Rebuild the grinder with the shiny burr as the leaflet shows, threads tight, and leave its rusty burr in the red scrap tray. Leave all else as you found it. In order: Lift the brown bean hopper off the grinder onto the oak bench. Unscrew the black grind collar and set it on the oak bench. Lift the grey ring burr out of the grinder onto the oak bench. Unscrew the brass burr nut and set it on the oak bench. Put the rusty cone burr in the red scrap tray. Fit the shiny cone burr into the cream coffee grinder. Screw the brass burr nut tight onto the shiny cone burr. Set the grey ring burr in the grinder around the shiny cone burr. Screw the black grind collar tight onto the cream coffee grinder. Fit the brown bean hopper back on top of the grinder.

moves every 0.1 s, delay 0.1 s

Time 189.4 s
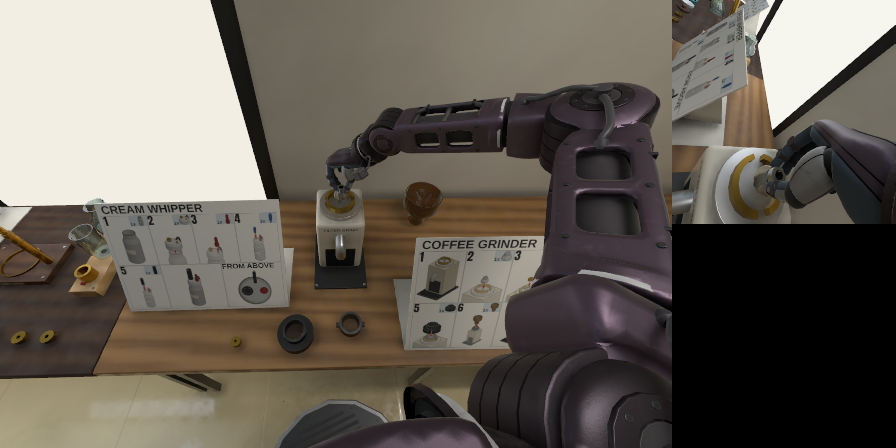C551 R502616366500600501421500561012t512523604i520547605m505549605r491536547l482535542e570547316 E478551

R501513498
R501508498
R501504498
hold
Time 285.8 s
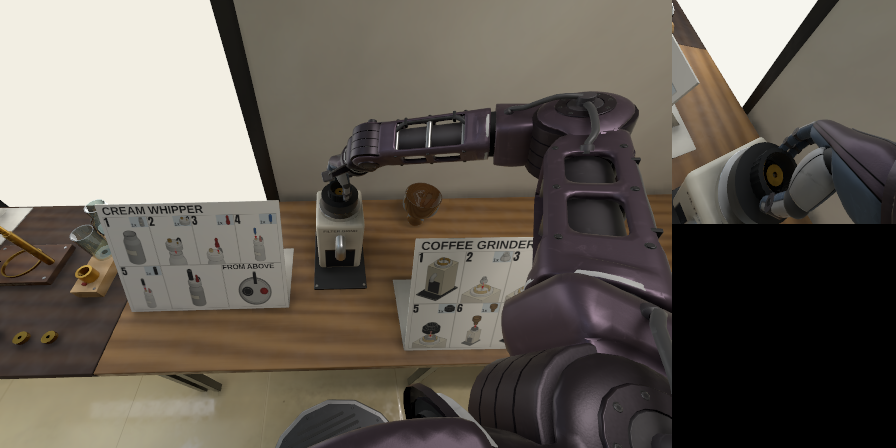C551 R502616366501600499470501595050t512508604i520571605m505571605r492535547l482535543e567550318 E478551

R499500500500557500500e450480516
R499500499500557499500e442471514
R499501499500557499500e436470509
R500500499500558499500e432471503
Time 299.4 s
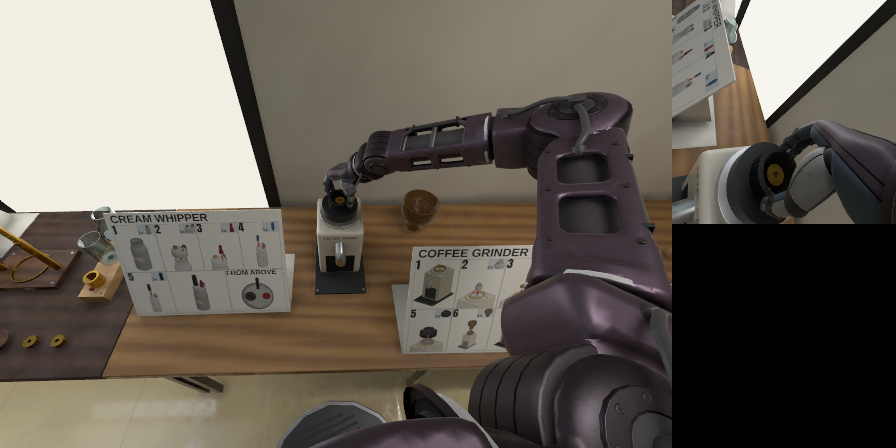C551 R502624366501600499440501580050t510508605i520571605m505571605r492534548l482535543e568552317 E478551

R499499499501552500500
R499499499501556500500
R498500499501557500500e463502515
R498500499500557500500
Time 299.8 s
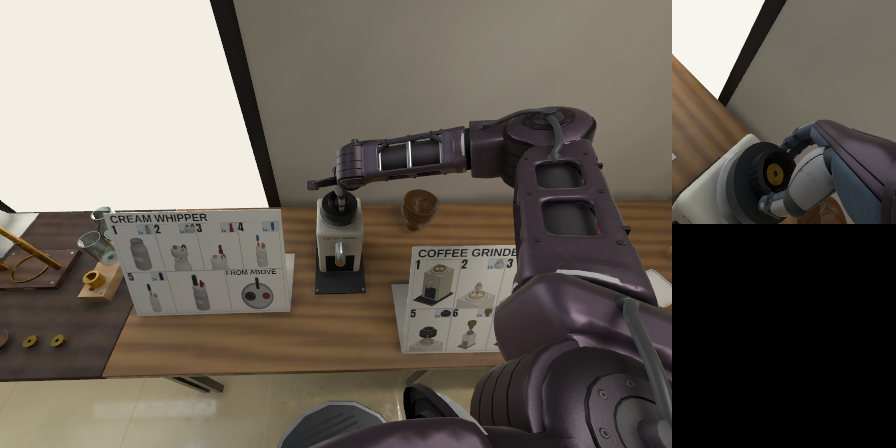C551 R502624366500600500499500600050t512508605i520571605m505570605r492535547l482535543e563555319 E478551

R498500499500557500500
R499500499499557499500
R499500499500557499500e429462504
R499500499500558499500e429472498
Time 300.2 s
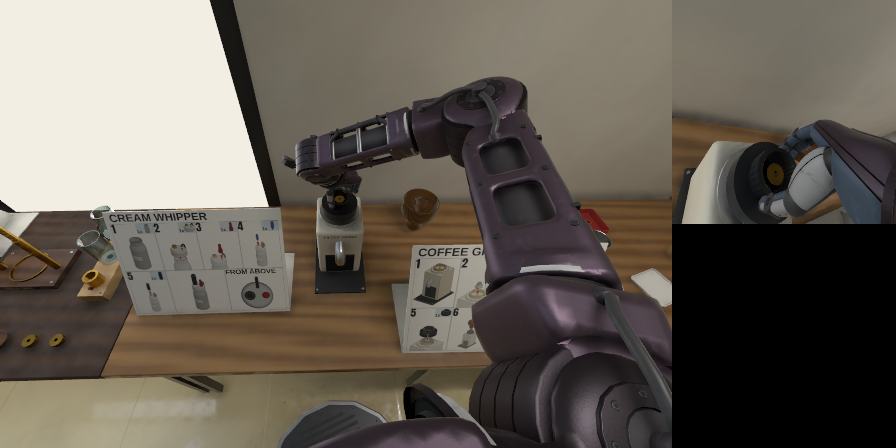C551 R502623366500600500575500566050t512508605i520571605m505570605r492535547l482535543e537545325 E478551

R499500500500552499500e440487495
R499500500500531500500
R499500500500512500500
hold
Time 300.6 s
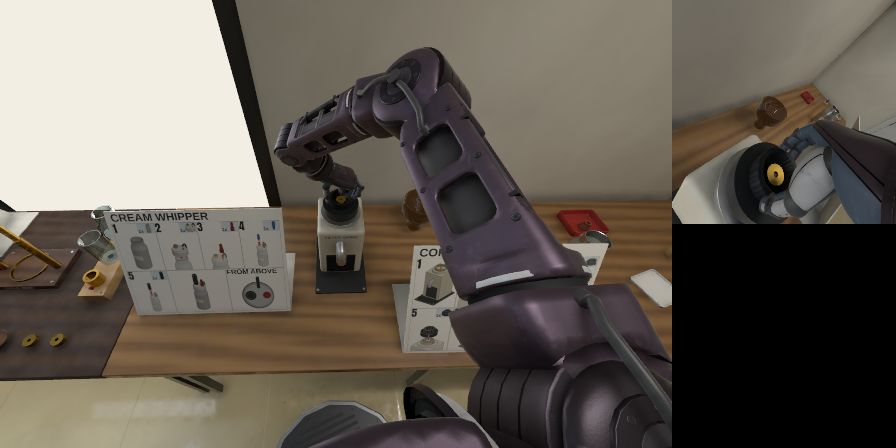C551 R502623366500600501597500526050t511508605i520571605m505570605r492535547l482535543e523542324 E478551

hold
Rt506531493i499485498m500485497r500501500
R499500499499498500500t503515499i499493500m500493499
R499500499499491500500t500499500i500501500m500501500r500499500e501494499
R499500499499482500500t500498500i500503500m500503500r500499500
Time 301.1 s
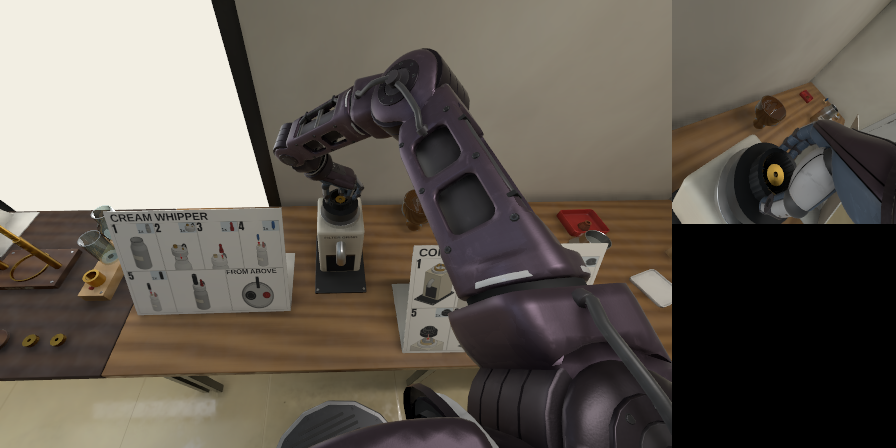C551 R502623366500600501596500527051t511507605i519571605m504571605r492536547l482535543e523542324 E478551

R499500499500466499500t500496500i500505500m500505500
R499500498499451499500t500489499i500511500m501511500r500500502l500499502e537491501
R499500497499442500500i500507500m501508500r500499505l500499503e558504502
R499499497500440501500t501494500m501504500e570517500
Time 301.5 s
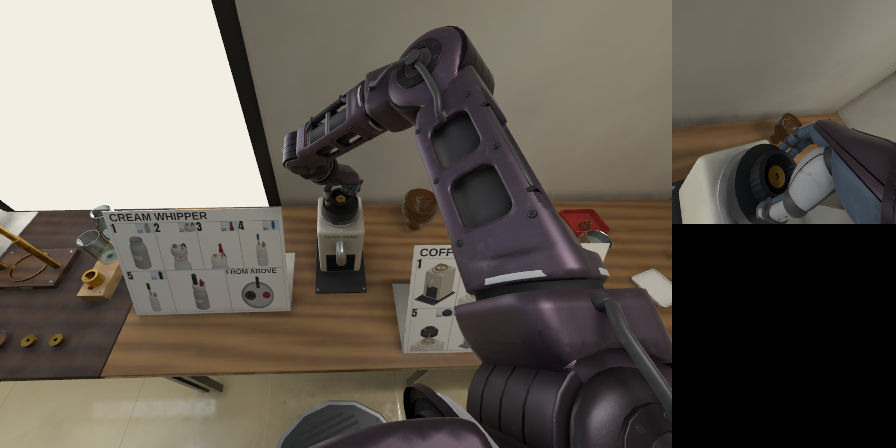C551 R502623366501600499570500571068t512499604i520580606m505579605r492535549l482534544e536538324 E478551

R499499499500440501500t501500500l501498503e572526494
R499498499501441501500t501503500r500500502e568531488
R499498500501442500500l501499502
R500498500501443500500t500501500r500500502e543514486
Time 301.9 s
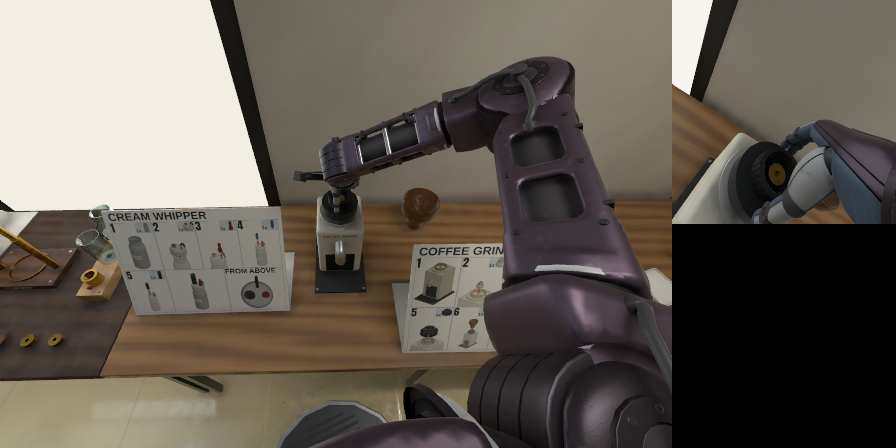C551 R501622366500600499496501600071t513497604i520581606m505581605r492534553l482532548e561546320 E478551

R500499499500451500500l500500501
R501500499500461501500r500500502
R500501500500467501500l500500501
R500499501500469500500e503500498
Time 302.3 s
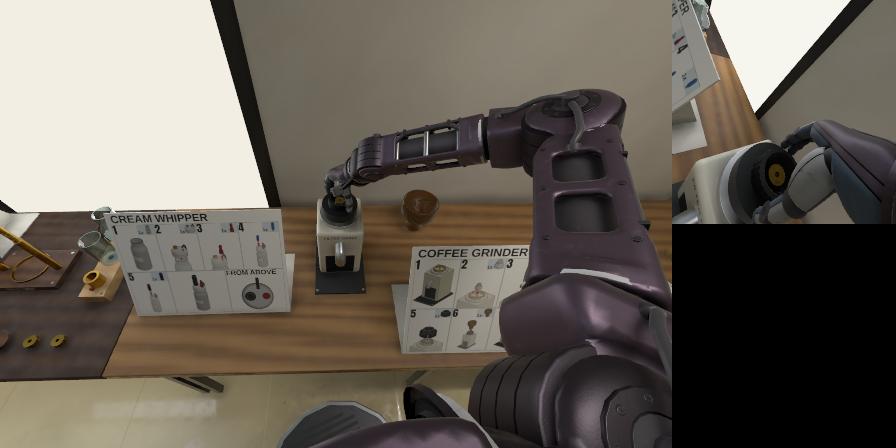C551 R501624366501600499441501581071t513498604i520581606m505581605r492534555l482532549e567549318 E478551

R500499501501469500500l500501501
R500499500501469500500
R500499499500468500500
R499500498500464500500
